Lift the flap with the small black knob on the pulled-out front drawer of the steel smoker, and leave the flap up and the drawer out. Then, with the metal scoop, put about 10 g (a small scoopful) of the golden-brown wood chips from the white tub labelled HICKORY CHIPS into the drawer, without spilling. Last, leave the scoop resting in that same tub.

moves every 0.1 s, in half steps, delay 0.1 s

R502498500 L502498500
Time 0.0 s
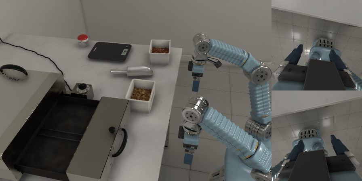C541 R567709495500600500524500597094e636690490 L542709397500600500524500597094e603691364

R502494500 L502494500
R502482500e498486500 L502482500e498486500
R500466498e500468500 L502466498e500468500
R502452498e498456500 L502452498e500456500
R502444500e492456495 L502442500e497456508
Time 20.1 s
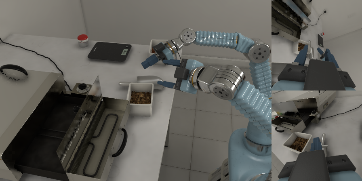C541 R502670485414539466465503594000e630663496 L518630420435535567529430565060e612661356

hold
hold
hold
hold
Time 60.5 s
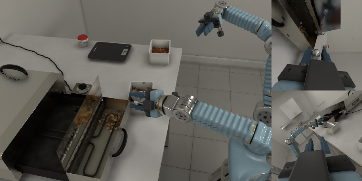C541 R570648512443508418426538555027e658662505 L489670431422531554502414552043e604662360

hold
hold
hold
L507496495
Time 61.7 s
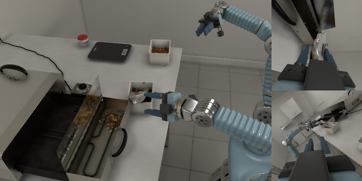C541 R570648512443508418426538555027e658663505 L505665420421530554502414551052e619661348

L548494464
L528498479
L513498491
hold
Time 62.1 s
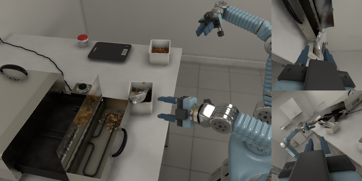C541 R570648512443508418426538555027e658663505 L515664413421530554502414552052e629663341

hold
hold
hold
hold
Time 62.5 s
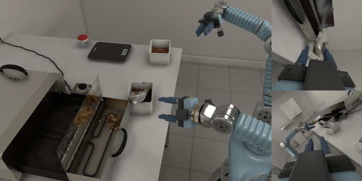C541 R570648512443508418426538555027e658663505 L516664413422531554502414552052e629663341

hold
hold
hold
hold
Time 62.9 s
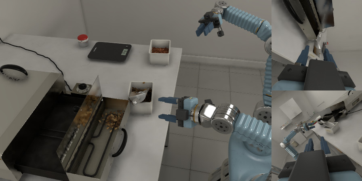C541 R570648512443508418426538555027e658663505 L516664413422531554502414552052e629663341

hold
hold
hold
hold
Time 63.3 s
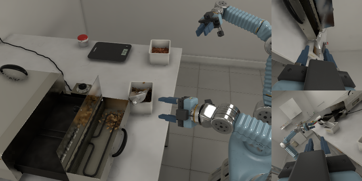C541 R570648512443508418426538555027e658663505 L516664413422531554502414552052e629663341

hold
hold
hold
hold
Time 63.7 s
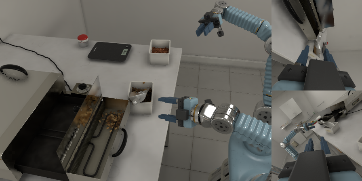C541 R570648512443508418426538555027e658663505 L516664413422531554502414552052e629663341

hold
hold
hold
hold
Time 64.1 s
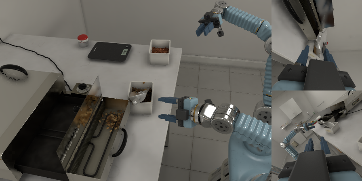C541 R570648512443508418426538555027e658663505 L516664413422531554502414552052e629663341

done
